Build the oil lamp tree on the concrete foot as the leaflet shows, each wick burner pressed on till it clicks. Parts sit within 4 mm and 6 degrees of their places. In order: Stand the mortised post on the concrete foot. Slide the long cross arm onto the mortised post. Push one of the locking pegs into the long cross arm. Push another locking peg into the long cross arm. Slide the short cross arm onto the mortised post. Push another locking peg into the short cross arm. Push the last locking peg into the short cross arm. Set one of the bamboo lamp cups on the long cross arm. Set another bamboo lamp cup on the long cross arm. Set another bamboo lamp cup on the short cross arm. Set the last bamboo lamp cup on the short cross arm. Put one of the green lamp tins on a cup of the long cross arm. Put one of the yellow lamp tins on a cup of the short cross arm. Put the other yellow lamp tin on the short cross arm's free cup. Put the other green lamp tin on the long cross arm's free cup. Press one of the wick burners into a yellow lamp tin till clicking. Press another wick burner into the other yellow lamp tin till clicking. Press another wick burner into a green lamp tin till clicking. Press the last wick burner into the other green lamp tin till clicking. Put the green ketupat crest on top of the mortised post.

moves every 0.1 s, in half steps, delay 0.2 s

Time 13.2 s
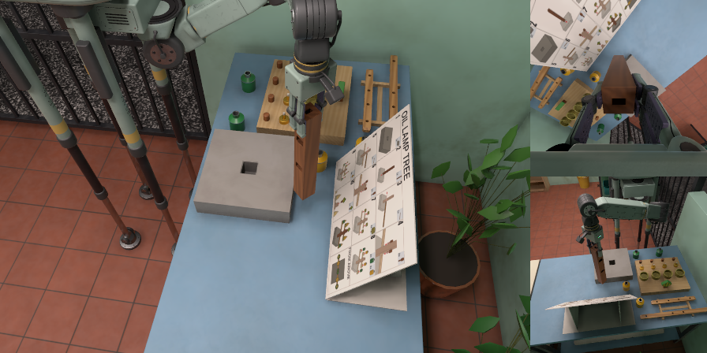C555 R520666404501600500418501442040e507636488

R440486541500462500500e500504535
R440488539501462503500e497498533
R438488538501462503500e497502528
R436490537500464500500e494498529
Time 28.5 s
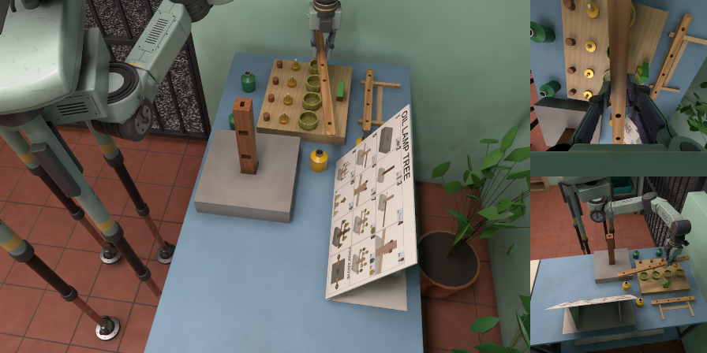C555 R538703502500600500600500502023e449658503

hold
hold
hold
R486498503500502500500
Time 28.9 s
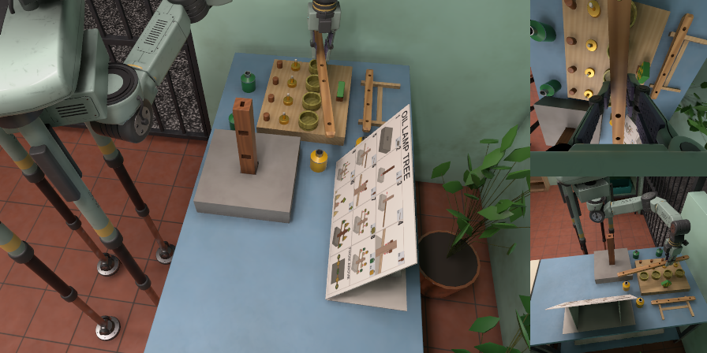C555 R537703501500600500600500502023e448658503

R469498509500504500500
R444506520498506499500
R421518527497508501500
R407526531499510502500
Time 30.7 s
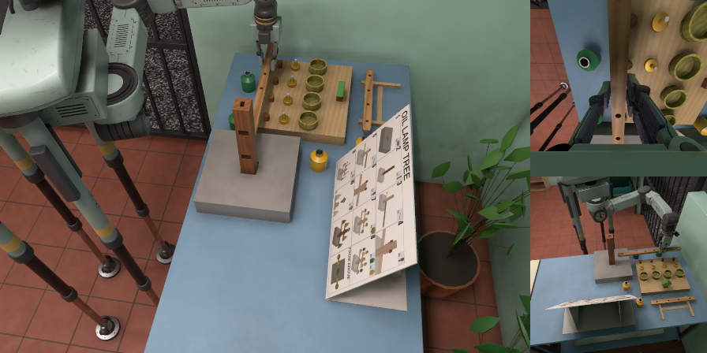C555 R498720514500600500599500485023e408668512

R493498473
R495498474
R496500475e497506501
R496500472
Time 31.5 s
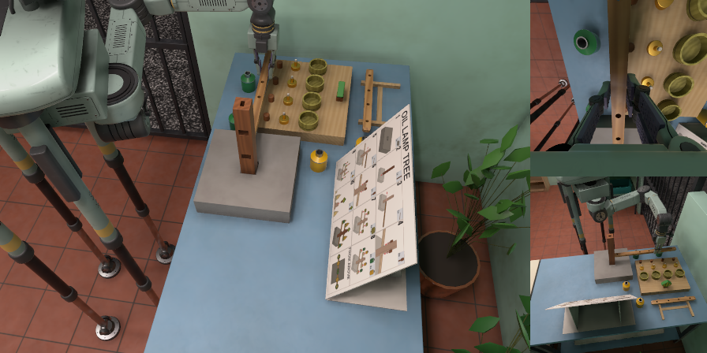C555 R496720504500600500599500486023e407668511

R494500452
R491500445
R489498440
R490498438
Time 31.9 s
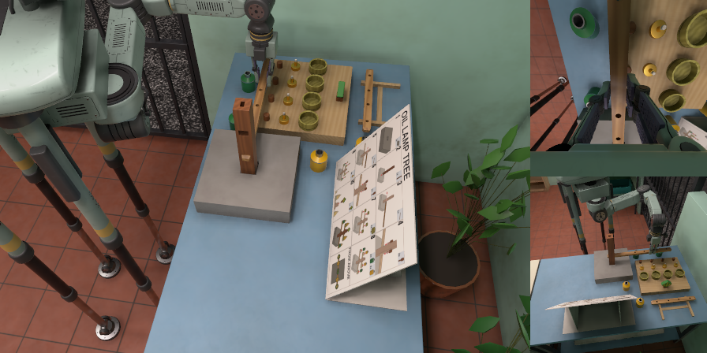C555 R495720495500600500599500485023e407667511

R492500439
R491500437
R491500437e512500503
R490500438e518500501
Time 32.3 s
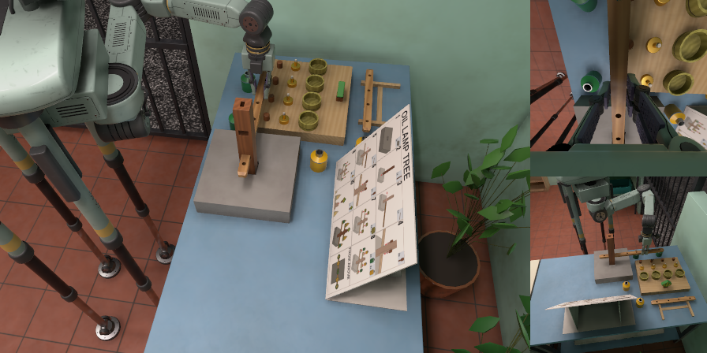C555 R493720483500600501599500486023e408665511

R490500438
R490498438
R490498438
R492500439
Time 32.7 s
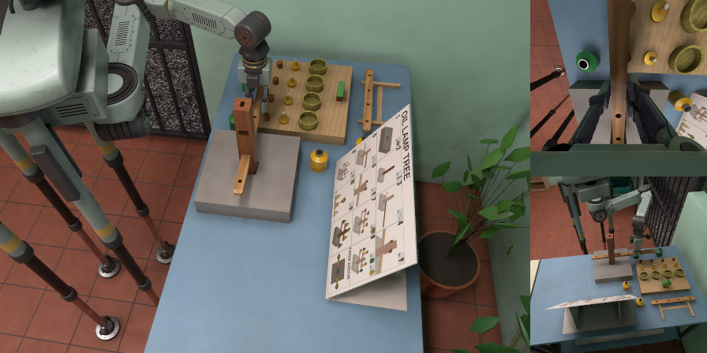C555 R491720468500600500599500485023e412663511

R491500441
R491500445
R494498459
R495498476
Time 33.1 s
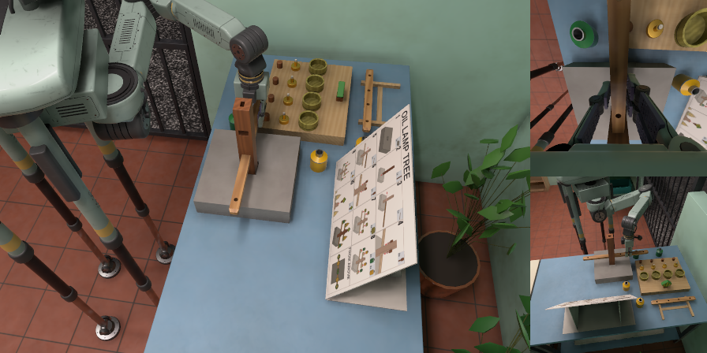C555 R489720454500600500599500485023e418660510

R497500489
hold
hold
R501498503
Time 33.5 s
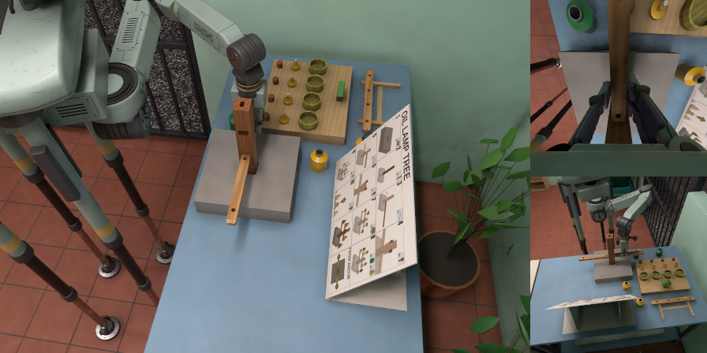C555 R488720448500600500599500486023e422659509

hold
hold
R500500500
hold
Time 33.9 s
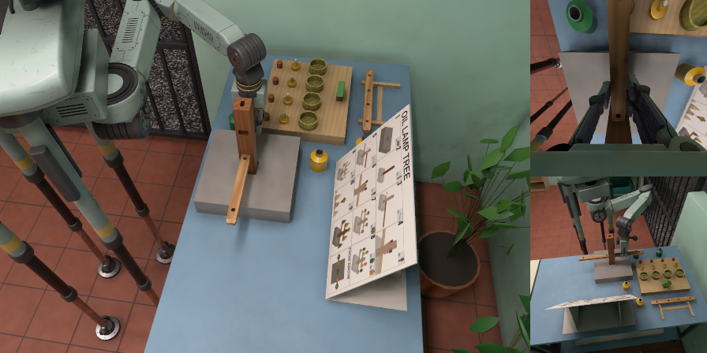C555 R488720448500600500599500485023e422659509

hold
hold
hold
R500500500500500500513
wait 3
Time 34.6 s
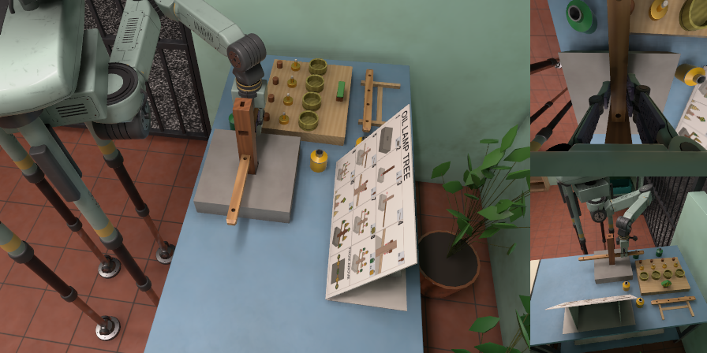C555 R488720448500600500599500485025e422659509

hold
hold
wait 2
R500486500
R500470500e497496501
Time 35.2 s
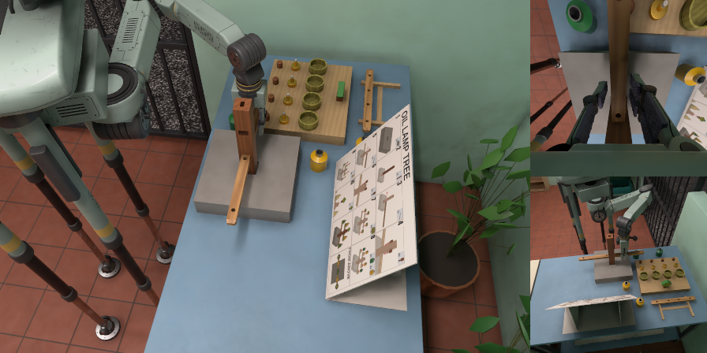C555 R488720448500600500599500485037e422659509

R500456507498500499500
R503450518495500501497
R510458546490500501500
R516474575487500502500
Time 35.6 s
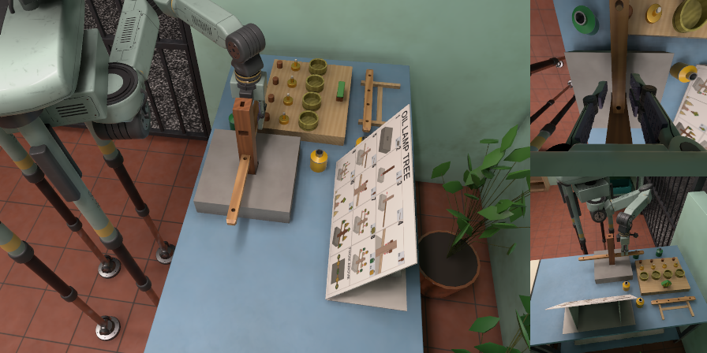C555 R488713449500600499599500485037e421658509

R519494593487500502500
R519508597487500502500
R522516599486500503500
R525520599486500503500e496542507
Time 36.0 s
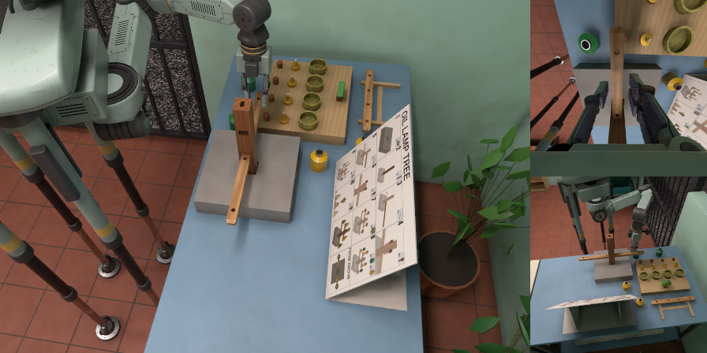C555 R491709466499599489599500485034e413662511

R525526594487500502500
R526534593487500502500e508518502
R527544584490500501500e509502501
R524554570490500501500e515514502
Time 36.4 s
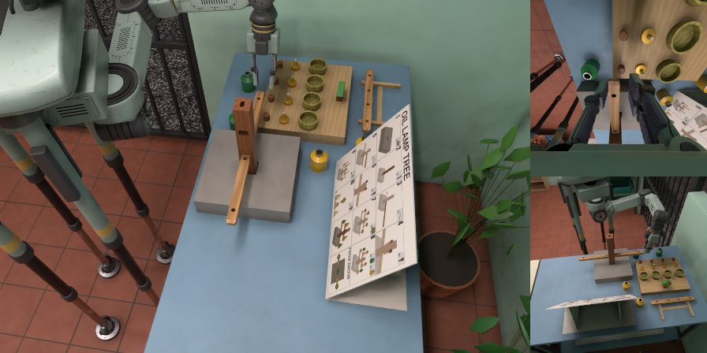C555 R497713487497597477599500485034e411671512

R516556547492500502500e517528503
R510554522496500500500
R504538505
R500522500500500500500
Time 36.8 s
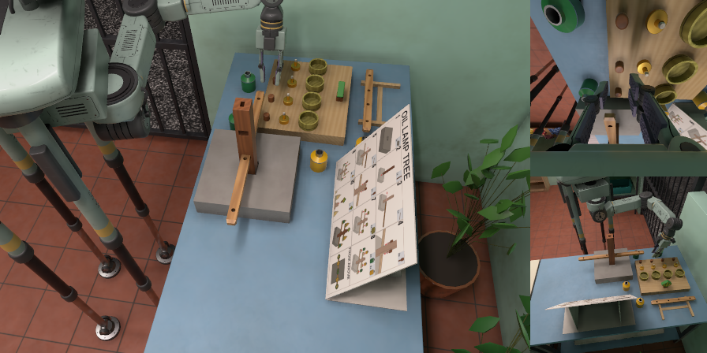C555 R501725501495595469599500485034e414675513

R500510500
hold
hold
hold
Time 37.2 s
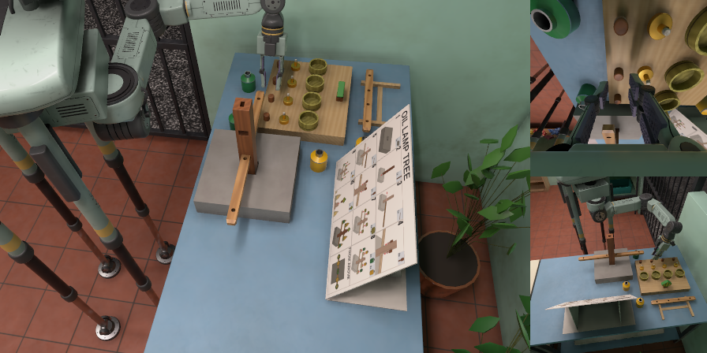C555 R501729501495595469599500485034e414678513

hold
R500514500
R500528500
R500540500501500498500
R500546500
R500536500
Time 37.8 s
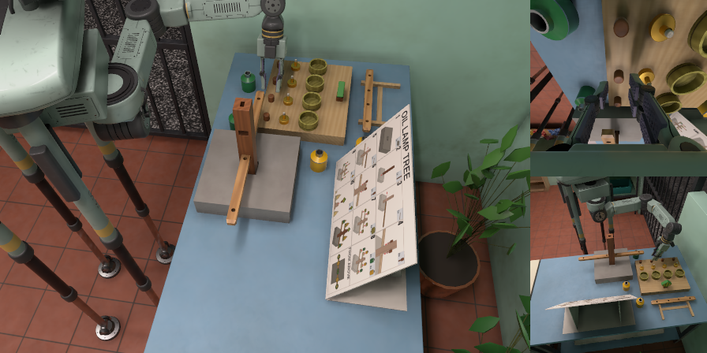C555 R501732501495595469599500485034e414680513

R501524498
hold
R500502500
R500500500500500500483
